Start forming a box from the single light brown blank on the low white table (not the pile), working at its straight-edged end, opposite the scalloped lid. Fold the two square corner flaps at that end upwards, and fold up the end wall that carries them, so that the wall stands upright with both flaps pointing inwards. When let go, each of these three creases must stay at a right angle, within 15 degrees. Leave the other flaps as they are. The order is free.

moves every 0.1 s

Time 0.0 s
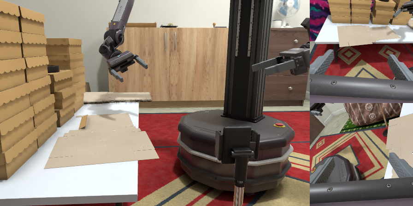C512 R481525507559539430420540455110e477427582 L577515435406532509509500600110e677425443

R500501500500500500460 L500501500500500500460
R498498496501502501460 L496500499503499500460
R496492490502504502460 L489499497508497501460
R491485481504508503500 L479497494514494502460
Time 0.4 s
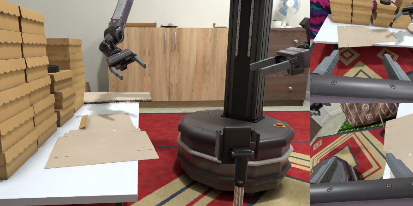C512 R480522503555542428417539460091e476425583 L573515434405530509506491599082e676426443

R486477471506513504460 L469496490520492503460
R483472464507516505460 L463495488524492504460
R482469461508517506460 L463495488525492504464
R481468460508518506460 L463495488525492503500
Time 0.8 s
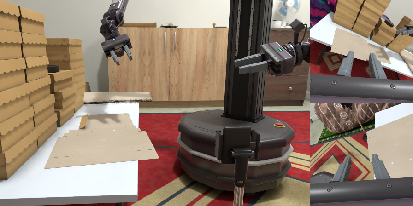C512 R472509487533554423408535486034e474415588 L557512429403522506496456590025e671435445

R481468460507519506460 L463494488525492504500
R481468459506519506500 L463494488525493504500
R481468459506519506500 L463495489525494504500
R481469460506519506500 L463495488525494504500
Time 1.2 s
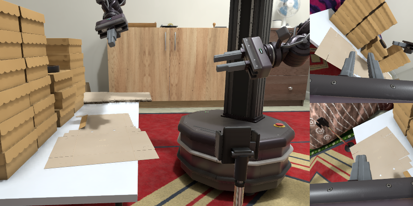C512 R463495469505564423405527517000e472411586 L540510424401514504492425565024e662445447

R482468460505519506500 L463495488525494504500
R481468460504519506500e492494470 L463495489525495505500
R481468460503520506500e493495463 L463495489525496505500
R482469461503519506500e494494461 L463495488526496505500
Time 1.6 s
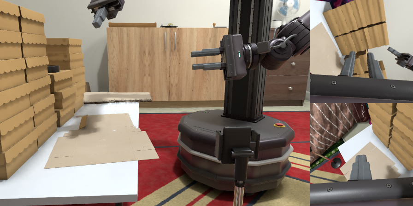C512 R455481451477567430413518545000e469409574 L523507419400506501494405531024e649454449

R483472464503518506500 L464494488526496505500
R486477470502515506500 L469495490522497504500
R491483479501510504500 L477497493515498503500
R495490490500506502500 L488498497509499502500
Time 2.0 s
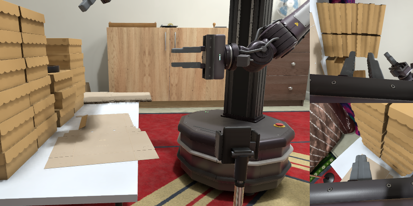C512 R449472439460567438422511562000e468408558 L510505415400500498500400501024e635459451

R499496497 L496499500
hold
hold
L500501500
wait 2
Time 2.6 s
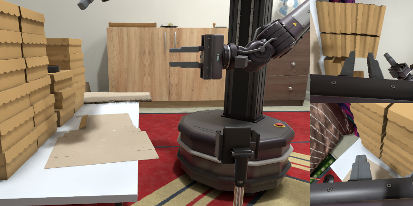C512 R449471439459567438423510562000e468408557 L510505415400500498500400500024e634459451

R501502501
hold
hold
hold
R500501501 L501501500
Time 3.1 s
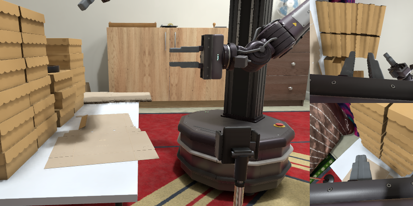C512 R449472439459567438423510562000e468408557 L510505415400500498500400500024e634459451

R500505501e500503498 L501505500e500504499
R501510501e500508498 L500510500e500509499
R501514500e500513498 L500514501e500514499
R500517500e500517498 L500517500e500517499
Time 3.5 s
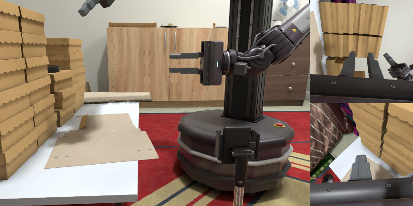C512 R449476439459567438423510562000e468411557 L510509415400500498500400500024e634463451

R500521500e500520498 L501521500e499520499
R501524500e500521498 L500524500e497521500
R501525501e500521498 L500525501e497521500
R501524501e500521498 L500524500e498520499
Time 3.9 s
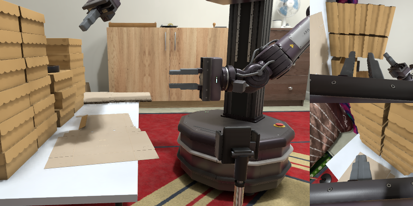C512 R449487439459567438423510562000e468421557 L510521415400500498500400500024e633472451

R501521501e500520498 L501521500e499520499
R501520500e500520498 L501520500e500519499
R500519500e500519498 L501519500e500519499
R500518501e500518498 L500519500e501519499
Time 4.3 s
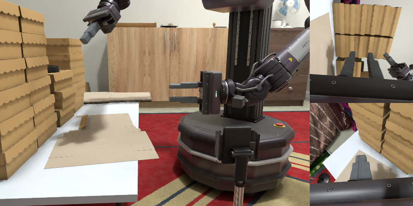C512 R449496439459567438423510562000e468430557 L510529415400500498500400500024e633481451

R501519501e500519499 L500520501e500520499
R501522501e500520498 L500522500e499520499
R500521500e500520498 L501521500e500520499
R500521500e500520498 L500521500e500520499
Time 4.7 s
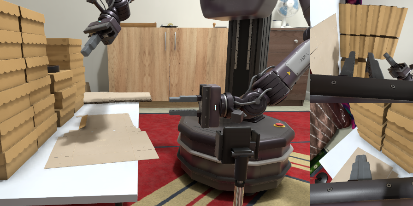C512 R449505439459567438423510562000e468439557 L510538415400500498500400500024e633490451

R501520500e500520498 L500520500e500520499
R501521500e500520498 L500520500e500520499
R501520501e500519499 L501520500e501520499
R500521501e500520499 L501521500e500520499
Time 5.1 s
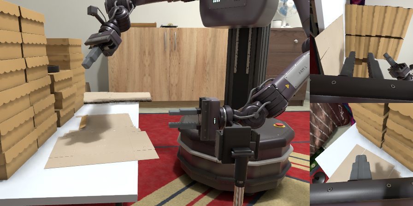C512 R449514439459567438423510562000e468448557 L510547415400500498500400500024e633499451

R500519501e500519499 L500520501e500519499
R501519500e500518498 L500520501e500519499
R501519500e500519498 L500520500e500519499
R500520500e500519499 L501520500e500519499
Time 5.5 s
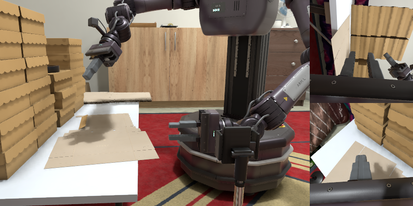C512 R449523439459567438423510562000e468457557 L510556415400500498500400500024e633508451

R500519501e500518499 L500519500e501519499
R501521501e500519499 L500520500e500520499
R500522501e500520499 L500521500e500520499
R500520500e500519498 L500520500e501520499
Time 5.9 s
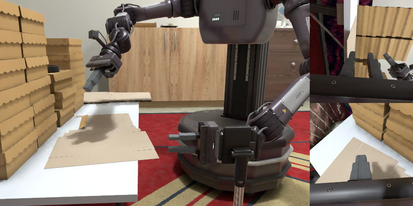C512 R449532439459567438423510562000e468465557 L510565415400500498500400500024e633517451

R500519500e500519499 L501519500e501520499
R501517500e500518499 L501518501e502519499
R500514501e500517499 L500515500e504518499
R500509500e500511499 L500510500e503513499
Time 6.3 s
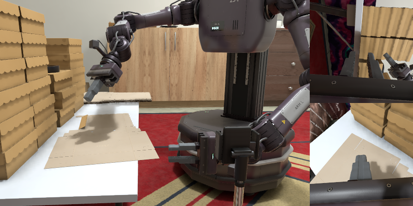C512 R449538439459567438423510562000e468474557 L510571415400500498500400500024e634525451

R500504500e500505499 Le501505499
hold
L500502500
hold
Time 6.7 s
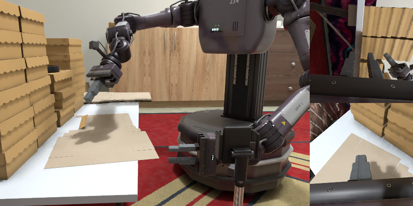C512 R449539439459567438423510562000e468475557 L510572415400500498500400500024e634526451

hold
L499501500500500500496
L494500500
L488500499
L482500499
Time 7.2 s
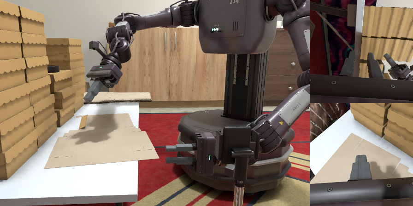C512 R449539439459567438423510562000e468475557 L507572414400500498500400500024e631527451

L480501499
L481501499500500500496
L485501499
L492501500500500500496
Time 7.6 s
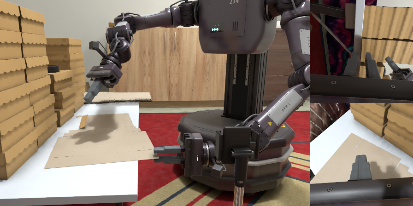C512 R449539439459567438423510562000e468475557 L499572414400500498500400500016e623526450

hold
L501501500500500500497
hold
L501501500500500500497
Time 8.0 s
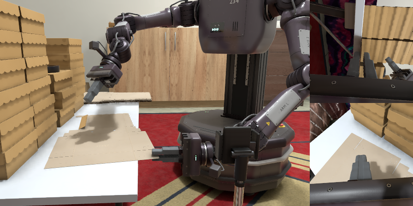C512 R449539439459567438423510562000e468475557 L498572414400500498500400500008e622526450

hold
hold
L501502500
hold
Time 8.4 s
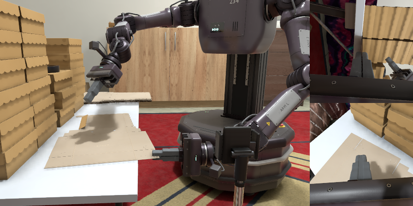C512 R449539439459567438423510562000e468475557 L499572414400500498500400500001e623526450

hold
hold
L502499508496500499500
L505497514492500498500
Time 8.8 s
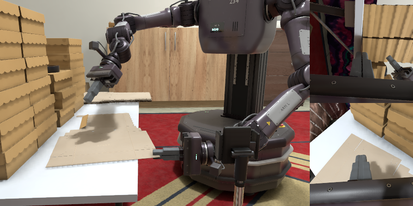C512 R449539439459567438423510562000e468475557 L499572416400501498499400504000e624527450

L505493514484500495500
L502489510476500492500
L500488507472499491500
L500490506471499491500
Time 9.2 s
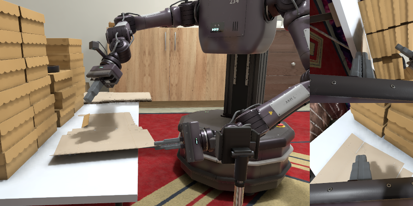C512 R449539439459567438423510562000e468475557 L500567420401512494487409539001e633525448

L499491507472499491500
L498491507472498491500
L498492508471498492500
L499493509471499493500
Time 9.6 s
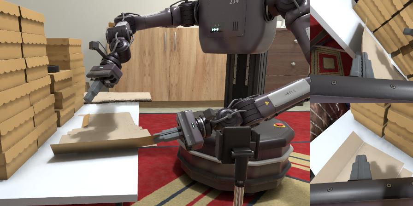C512 R449539439459567438423510562000e468475557 L499563424403520484475437573001e636522445

L498495510471500494500
L498496510471500494500
L498497510471500494500
L498499510471500494500
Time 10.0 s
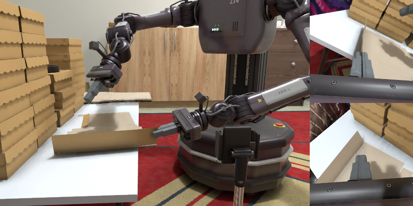C512 R449539439459567438423510562000e468475557 L499562428405520475471477593001e636522445

L498501510470500494500
L498501511470501495500
L498502511471501495500
L498504509472500494500
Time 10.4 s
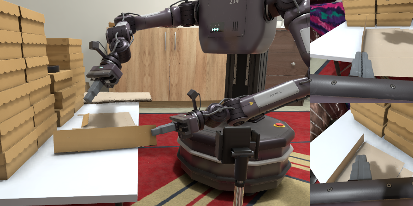C512 R449539439459567438423510562000e468475557 L498562432406515469471516594001e632523446

L498504508477500495500
L499503505484500497500
L500500501498501500500e497496493
L501499496511501502500e503492489
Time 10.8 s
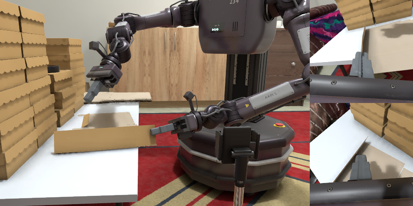C512 R449539439459567438423510562000e468475557 L497563434407513466473536589001e629524446

L502499492521501504500e508492490
L502498491526502505500e511493492
L503499491523502505500
L502500494517501504500
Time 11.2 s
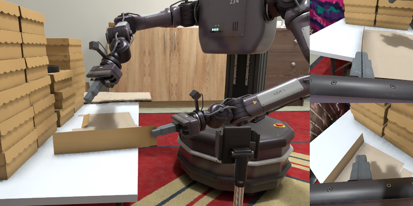C512 R449539439459567438423510562000e468475557 L498562430405517474474502596001e633521443

L501500498509501502500
L501500499
hold
hold
hold
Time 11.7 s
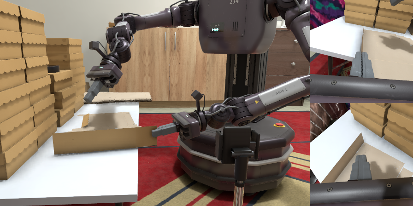C512 R449539439459567438423510562000e468475557 L498562430405517475474496597001e634521442

R498502496 L500501500500500500515
R495503490 L499501500500500499500
R492505484 L495501499502500495500
R488507478 L490501497503501489500
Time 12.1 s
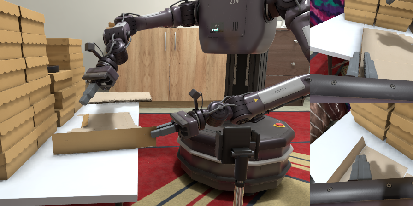C512 R446541434459567438423510562000e469476553 L497562429406523476474496597015e633520442

R484509471 L485501495505503484500
R482510466 L482501495506503480500
R481510464500499500500 L482500495506503478500
R481510465 L482501495506503477500
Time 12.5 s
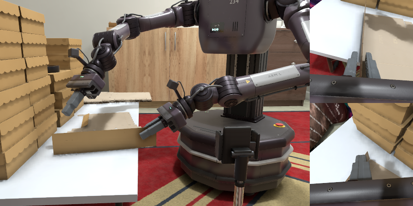C512 R437545418460567438422510562000e474479537 L489562427416552483477495597016e625515435

R486510469500500501500 L482500494507503477500
R493509474 L484500495507503478500
R499507482 L488500497505503481500
R501506489 L491500499504503486500
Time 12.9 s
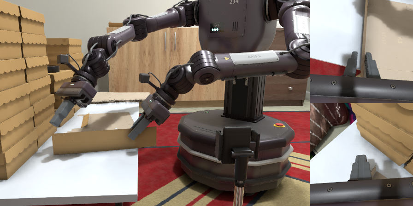C512 R434549408459567438422510562000e482481522 L482562425435576491479494598016e605508432

R501503494 L495500500502502492500
hold
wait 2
R501500501
hold
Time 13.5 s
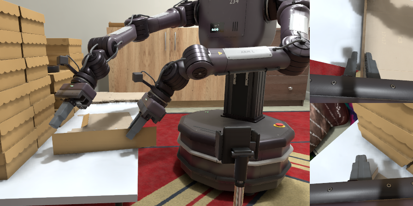C512 R434549407459567438422510562000e484481520 L481562425439579493480493598016e600506433

R501502501 L500500501500500500496
R500505501 L499500502
R500508502 L499500503
R500510502
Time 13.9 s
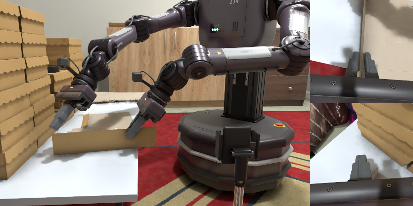C512 R434551407459567438422510562000e484482520 L481562425439579493480493598012e600506433

R500512503 L501501501499500500497
R501512503
R500510503 L500500500500500500497
R500508504 L500500500
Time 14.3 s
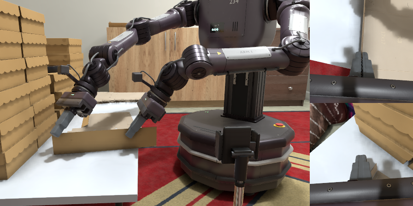C512 R434556408459567438422510562000e486485519 L481562425439579493480494598001e600506433

R499505506500501499500
R497502510499504496500
R497500515497508492500
R498500518497511489500
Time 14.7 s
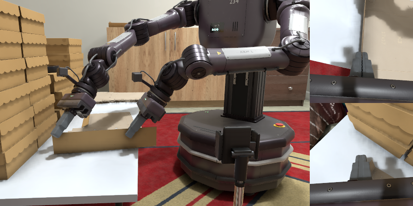C512 R433557412460568439427516566000e483485523 L481562425439579493480494598001e600506433

R500500519496513487500
R504500520495514485500
R507501520495516484500
R510503517495517484500
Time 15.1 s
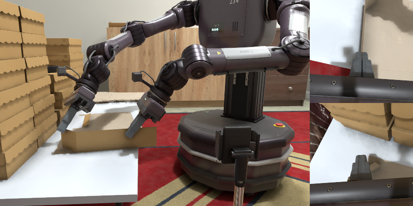C512 R434557420462572442445533577000e479487532 L481562426439579493480494598001e599506433

R512504514495518484500
R513505511495518484500
R515504508494518485500
R515503507494519486500
